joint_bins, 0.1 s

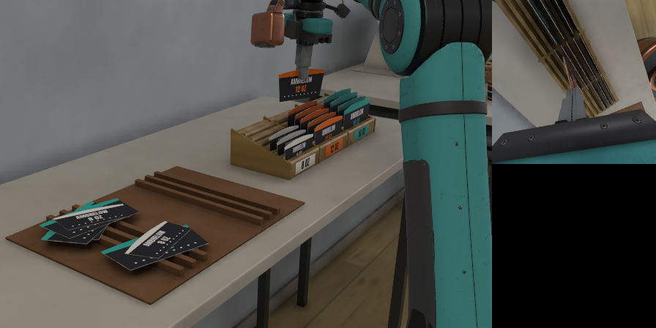R joints 49 16 74 2 89 -116, 569 -569 170, 4 0 -100, -92 38 -4, 0. Camera 16 602 430, 48 -81 -34, -86 -51 2

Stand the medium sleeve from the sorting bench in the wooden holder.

127 130 125 127 129 119 1
